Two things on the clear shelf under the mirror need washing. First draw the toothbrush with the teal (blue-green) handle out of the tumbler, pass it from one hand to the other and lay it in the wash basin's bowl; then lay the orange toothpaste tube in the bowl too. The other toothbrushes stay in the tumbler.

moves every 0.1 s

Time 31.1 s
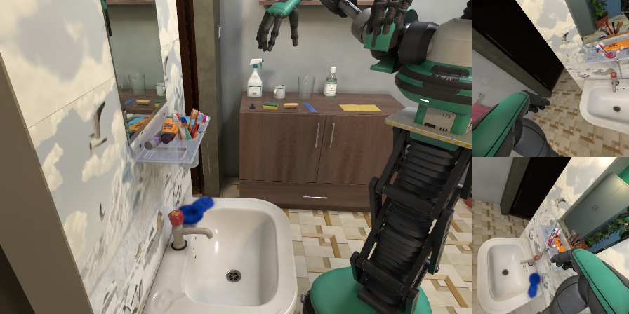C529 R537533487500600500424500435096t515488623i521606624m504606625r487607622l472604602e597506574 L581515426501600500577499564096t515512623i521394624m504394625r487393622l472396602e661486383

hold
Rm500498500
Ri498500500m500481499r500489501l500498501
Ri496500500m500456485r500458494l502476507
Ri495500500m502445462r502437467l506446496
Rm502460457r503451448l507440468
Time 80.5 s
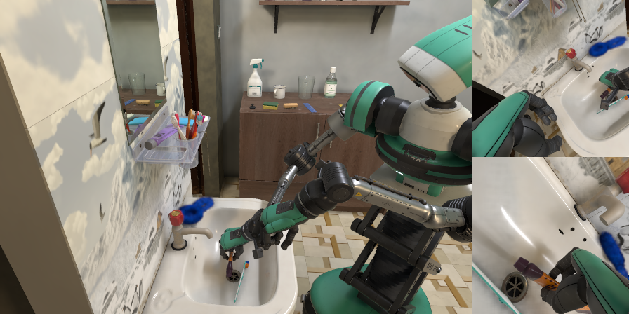C529 R497704444498598518400496507001t516535624i516557625m507545563r490543556l478542551e564643508 L524628384500600500598500478025t515473624i523434626m506433626r490459566l479461559e628604377

R498511495
R499504498
hold
hold
hold
R500501500
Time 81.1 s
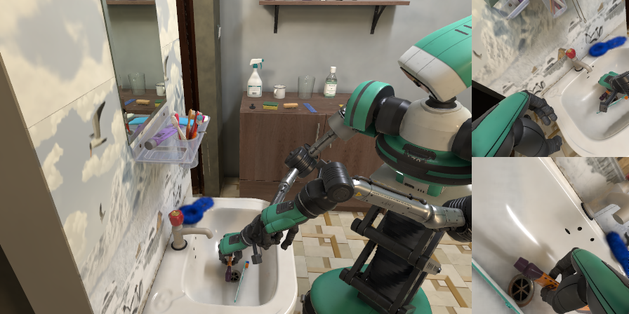C529 R496708442498598518400496508001t516535624i516557625m507545563r490543556l478542551e565644505 L524628384500600500598500478025t515473624i523434626m506433626r490459566l479461559e628604377

R500503500
R500504500
R500505500
R500505500
R500505500
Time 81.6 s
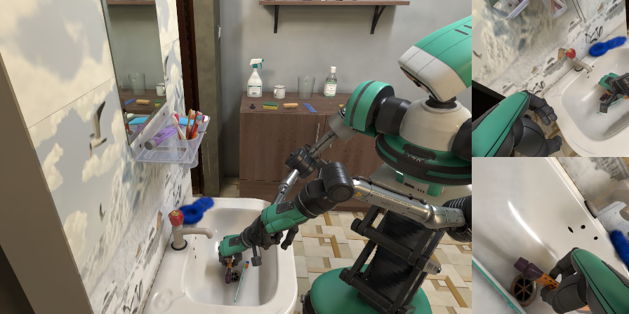C529 R496710442498598518400496508001t516535624i516557625m507545563r490543556l478542551e565644504 L524628384500600500598500478025t515473624i523434626m506433626r490459566l479461559e628604377

R500505500
R500506500
R500506499
R501499500
hold
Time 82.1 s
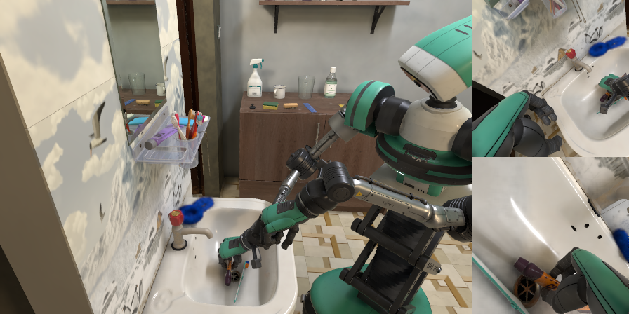C529 R496712442497598518400496508000t516535624i516556624m507545563r490543556l478542551e566644503 L525628384500600500598500478025t515473624i523434626m506433626r490459566l479461559e628604377

hold
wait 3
Rt500508497i501492497
Rt500502499i500498499
Rt500499500i500501500
Rt500499500i500501500
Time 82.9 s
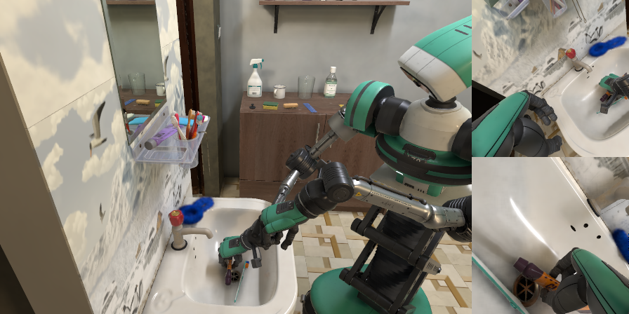C529 R496712442498598518400496508003t516534624i516558625m507545563r490543556l478542551e566644504 L524628384500600500598500478025t515473624i523434626m506433626r490459566l479461559e628604377

Rt500498500i500502500
Rt500498500i499502500
Rt500494500i499507500m500500502r500499502l500499501
Rt499488500i499513500m500498504r500499504l501498503
Rt499484501i499517501m500499507l501498506
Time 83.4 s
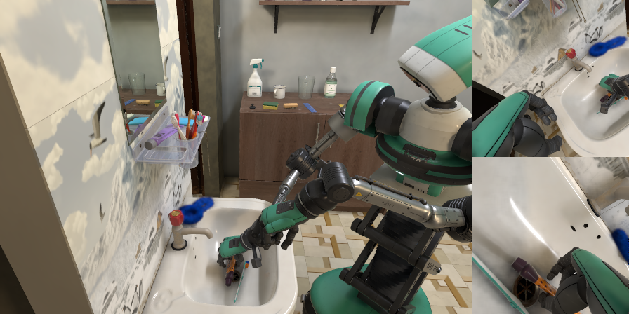C529 R496711442498598518400496508017t515524624i515568625m507544566r490541559l479540553e566644504 L524628384500600500598500478025t515473624i523434626m506433626r490459566l479461559e628604377

Rt500486501i500514501m500500504r500499506l500500504
Rt500492500i500509500m499500506l500499502
Rm499500505r500499505l500500502
Rr500500502
Rr500500502l500500502
hold
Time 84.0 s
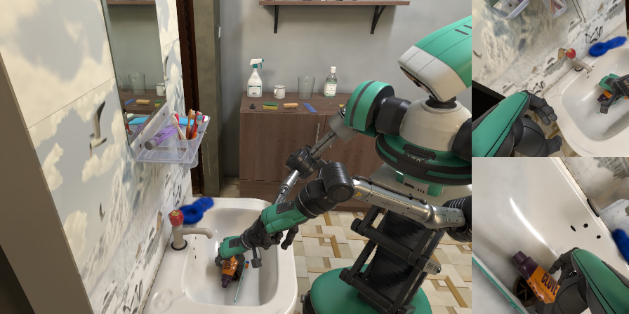C529 R496711442498598518400496508034t515513624i515580625m506544574r490540566l478540558e566644504 L524628384500600500598500478025t515473624i523434626m506433626r490459566l479461559e628604377

R501498500
R502496500l501500501
R504491500
R506485501
R508475503
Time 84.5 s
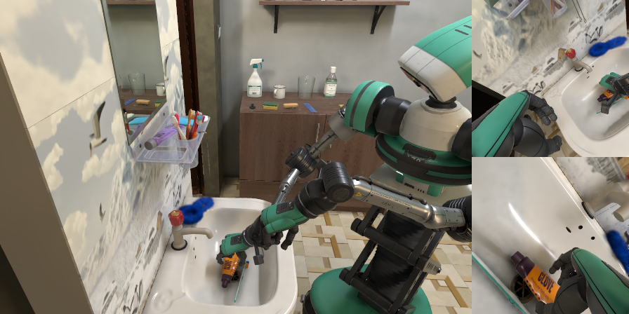C529 R498707442497598518400496507034t515513624i515580625m506544574r490540566l479540559e565644506 L524628384500600500598500478025t515473624i523434626m506433626r490459566l479461559e628604377

R509467505
R510459507
R512454509500501499500
R513450511e493490520
R513448511e491488518
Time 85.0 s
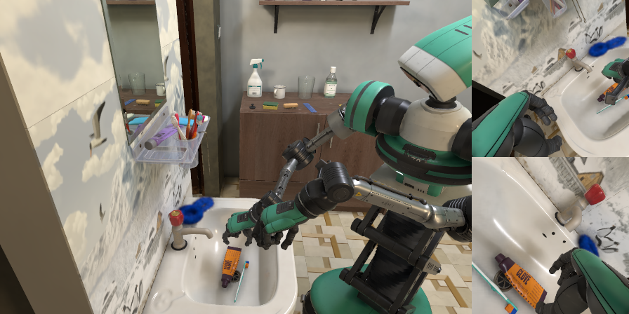C529 R504685447497598517400496508034t515513624i515580625m506544574r490540566l479540559e564641515 L524628384500600500598500478025t515473624i523434626m506433626r490459566l479461559e628604377

R512447510e491487514
R510447508
R508448507
R507454506
R505465505
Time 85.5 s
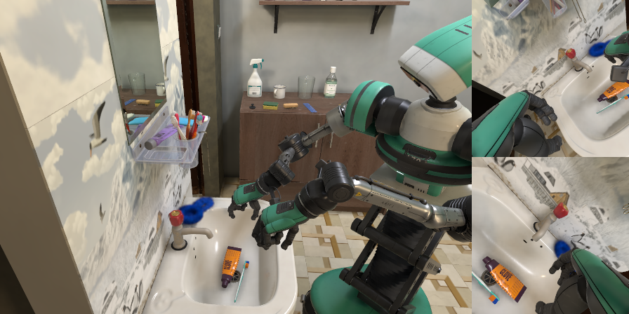C529 R509661451497598517400496508034t515513624i515580625m506544574r490540566l479540559e560636520 L524628384500600500598500478025t515473624i523434626m506433626r490459566l479461559e628604378

R503477503
R502489501
R501496500
hold
hold
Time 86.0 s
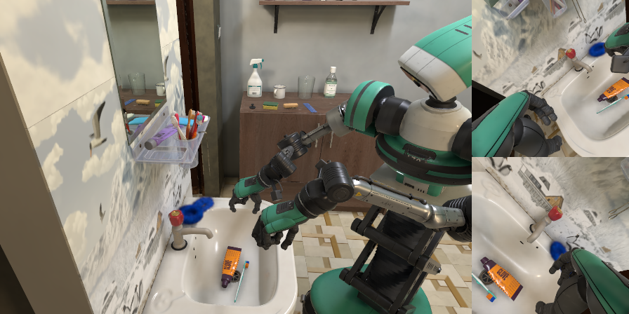C529 R509656451498598518400496508034t515513624i515580625m506544574r490540566l479540559e558635520 L524628384500600500598500478025t515473624i523434626m506433626r490459566l479461559e628604378

hold
hold
hold
hold
hold
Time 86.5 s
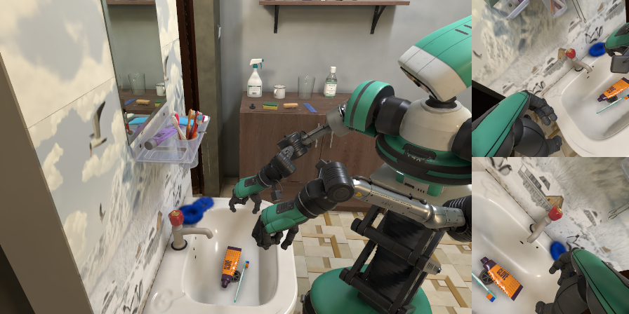C529 R509656451498598518400496508034t515513624i515580625m506544574r490540566l479540559e558635520 L524628384500600500598500478025t515473624i523434626m506433626r490459566l479461559e628604378

done
